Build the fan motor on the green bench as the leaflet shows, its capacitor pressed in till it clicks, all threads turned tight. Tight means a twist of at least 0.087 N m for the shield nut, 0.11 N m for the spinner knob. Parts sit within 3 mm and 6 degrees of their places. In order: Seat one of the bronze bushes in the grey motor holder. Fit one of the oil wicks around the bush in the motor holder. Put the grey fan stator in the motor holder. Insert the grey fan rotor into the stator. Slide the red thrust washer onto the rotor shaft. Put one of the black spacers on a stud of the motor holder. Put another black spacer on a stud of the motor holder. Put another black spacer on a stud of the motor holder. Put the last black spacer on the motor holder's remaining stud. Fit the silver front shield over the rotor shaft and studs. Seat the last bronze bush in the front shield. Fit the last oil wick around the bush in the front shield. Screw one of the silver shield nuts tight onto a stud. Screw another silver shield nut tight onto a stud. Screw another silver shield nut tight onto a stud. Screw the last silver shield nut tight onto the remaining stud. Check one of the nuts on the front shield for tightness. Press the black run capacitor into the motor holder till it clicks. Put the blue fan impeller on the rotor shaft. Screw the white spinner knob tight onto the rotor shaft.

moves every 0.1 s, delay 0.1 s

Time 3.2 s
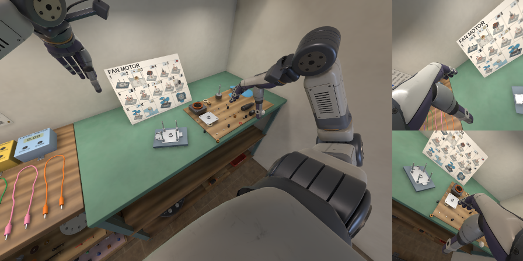C547 R543570345500600501441500581096t515488623i521606624m504606625r487607622l472604602e610583308 L420548350500600500559500419096t515512623i521394624m504394625r487393622l472396602e396531262

hold
B500500506
B500499521
B500498539
B500497552
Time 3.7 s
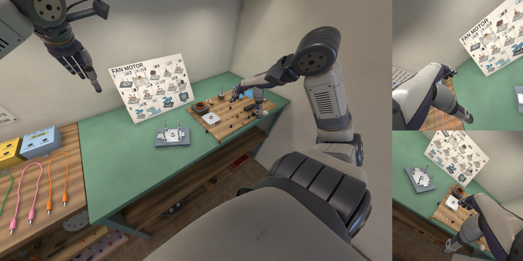C547 R543570345500600501441499581096t515488623i521606624m504606625r487607622l472604602e610583307 L420548349500600500559500419096t515512623i521394624m504394625r487393622l472396602e396531264

B500497553
B500497543
B500498524
hold
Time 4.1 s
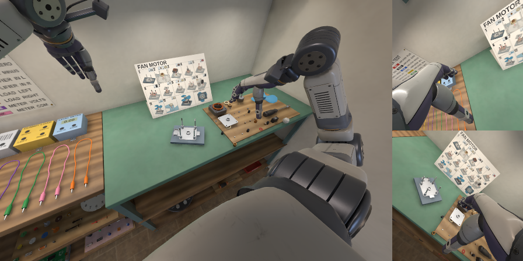C547 R543570345500600500441500581096t515488623i521606624m504606625r487607622l472604602e611583307 L420548350500600500559500419096t515512623i521394624m504394625r487393622l472396602e397531263

hold
hold
hold
hold
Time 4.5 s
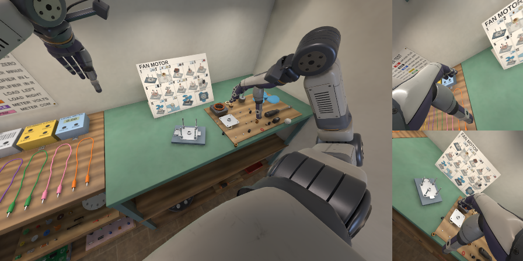C547 R543570345500600500441500581096t515488623i521606624m504606625r487607622l472604602e610583308 L420548349500600500559500419096t515512623i521394624m504394625r487393622l472396602e396531262

hold
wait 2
Rr500497501
Ri501500500m501500500r500476499l501488505
Ri502500500m502500500r501442481l504457504
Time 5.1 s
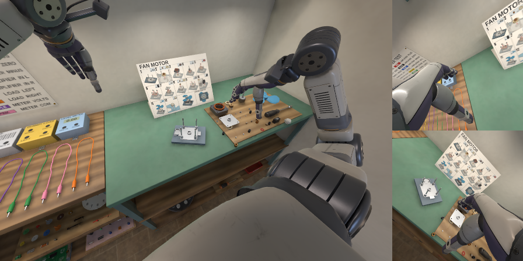C547 R543570345500600501441500581096t515488623i521606624m504606625r487606622l472604602e610583308 L420548349500600500559500419096t515512623i521394624m504394625r487393622l472396602e396531262

Rr502439455l507437481
Ri502500500r503460449l506449456
Rl503476456
Rl501497476
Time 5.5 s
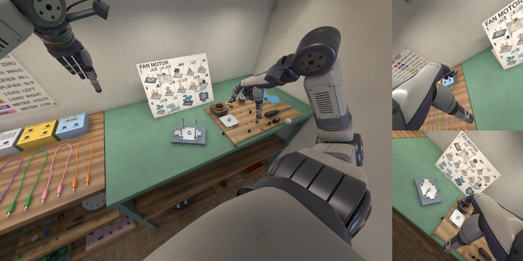C547 R543570345500600501441500581096t515488623i523605624m506606625r489541582l478541587e610583308 L420548349500600500559500419096t515512623i521394624m504394625r487393622l472396602e396531262

Rl500501492
R500501500t500508501i500489501m500492500r500501496l500501496 L499500498
R501503501500498500500t500512501i500485501m500488500 L496501491
R503507501500495500500t500512501i500486500m500488500e503506491 L492501482
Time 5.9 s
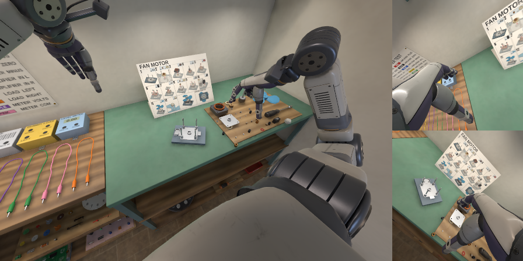C547 R543570345500600501441500581096t515489623i524603625m506605625r490540569l479539561e610583308 L420548349500600500559500419096t515512623i521394624m504394625r487393622l472396602e396531262

R504515502500491500500t500512500i500489500m500488500e505510483 L487502471
R506525502500488500500t500513500i500488500m500488500e507515473 L482503460
R509539503500483500500t500513500i500487500m500488500e504525465 L476504447
R510550504500479500500t500512500i500488500m500488500e500533460 L473504439
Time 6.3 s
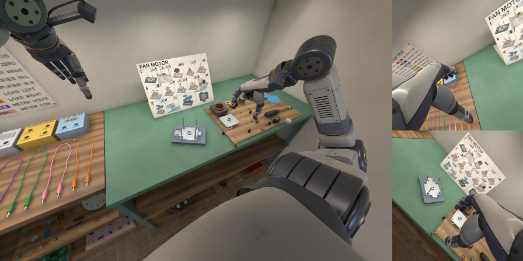C547 R544575345500600500433500575066t515505624i524585625m506589625r490540566l478539560e611587303 L416549340500600500559501419096t515512623i521394624m504394625r487393622l472396602e388533255

R510561504500476500500t500511500i500488500m501488500 L471504435
R508566504500475500500t500510500i500490500m501488500 L471504435
R506568503500476500500t500509500i500495500m500489500 L470505434
R503561502500478500500t500508500i500497500m500495500 L471505434
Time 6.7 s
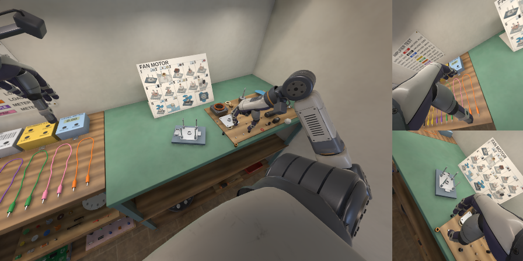C547 R548597347500600500415500552037t515519624i524570626m507574625r490540566l478539560e610599288 L405550316500600501559501419096t515512623i521394624m504394625r487393622l472396602e374538235

R502548500501483500500t500503500m500496500 L471505434e482510432
R501534500501488500500m500499500 L471504435
R501523500500492500500t501506499i499495499m500495499r500500499l501500499 L471504435
R500515500500494500500t500502500i500499500m500499500r500499500l501500500 L471504434
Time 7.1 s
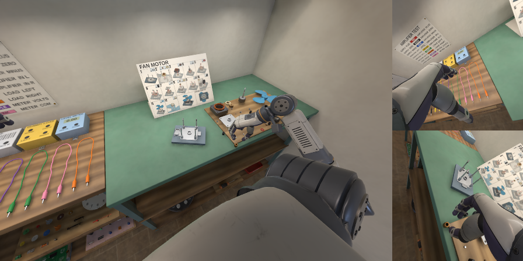C547 R549616347500600500405500530027t515525624i524567625m506567625r490540566l478539560e608605280 L394552292500600501559501419096t515512623i521394624m504394625r487393622l472396602e367542210

R500509500r500499500 L471505435
R500505500500498500500r500500501 L470505434
Ri500501500 L471504435
L473504438
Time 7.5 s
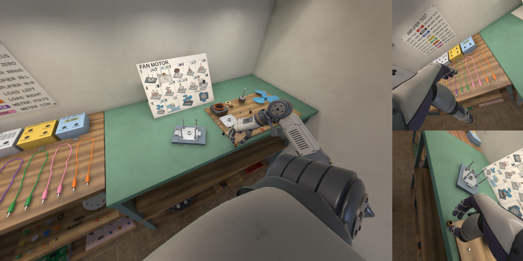C547 R549621347500600500403500525023t515528624i524566625m506566625r490540566l479539559e607605279 L383554267500600500559501419096t515512623i521394624m504394625r487393622l472396602e368547180

R500500500 L476503446
L480503455
L484502466
L489502475
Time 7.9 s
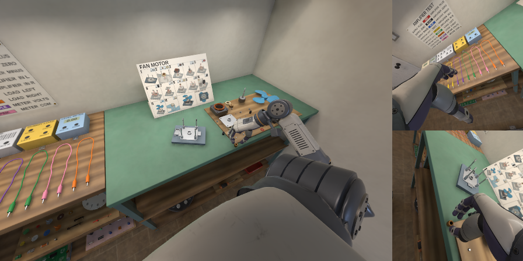C547 R549621347500600500403500525023t515528624i524566625m506566625r490540567l479539560e607605279 L373555246500600500558500419096t515512623i521394624m504394625r487393622l472396602e379549155

L493501484
L496501491
L498501496
hold
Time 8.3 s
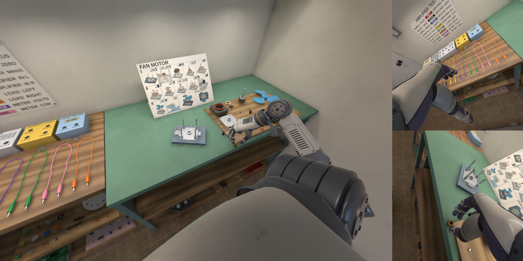C547 R549621347500600500403500525023t515528624i524566625m506566625r490540567l479539560e607605279 L370556238500600500558500419096t515512623i521394624m504394625r487393622l472396602e385549147

hold
hold
R500504500
R500508500
R501512500
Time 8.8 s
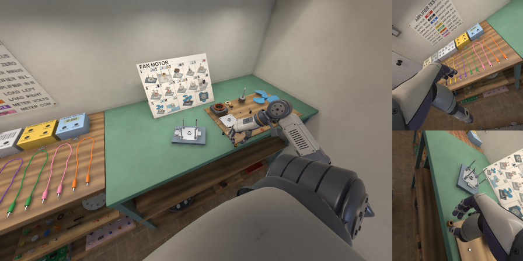C547 R549621347500600500403500525023t515528624i524566625m506566625r490540567l479539560e607605279 L370556238500600500559500419096t515512623i521394624m504394625r487393622l472396602e386549146

R501512500
R500511500
R500508500
R500505500
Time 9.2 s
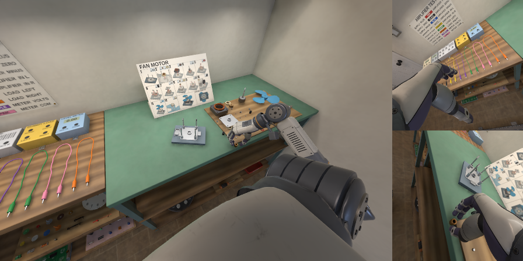C547 R549626347500600500403500525023t515528624i524566625m506566625r490540567l479539560e607607277 L370556238500600500559500419096t515512623i521394624m504394625r487393622l472396602e386549146

R500503500
hold
hold
hold
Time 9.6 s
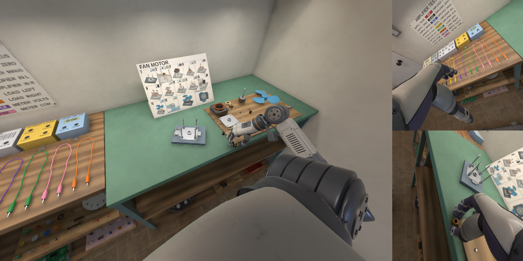C547 R549627347500600500403500525023t515528624i524566625m506566625r490540567l479539560e606607277 L370556238500600500559500419096t515512623i521394624m504394625r487393622l472396602e386549146

Rt500505500i500495500m500495500
hold
Rt500505500i500495500m500495500
Rt500505500i500495500m500494500
Rt500504500i500495500m500494500
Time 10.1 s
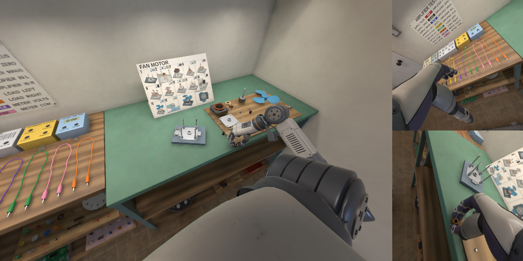C547 R549627347500600500403500525014t515532624i524561625m507561626r490540567l479539560e606607277 L370556238500600500559500419096t515512623i521394624m504394625r487393622l472396602e386549146

Rt500505500i500495500m500500499
Rt500499500i500494500
Rt500505498i500498499m499495498r500500499
Rt501509497i499497498m499492498r500500497l500500498
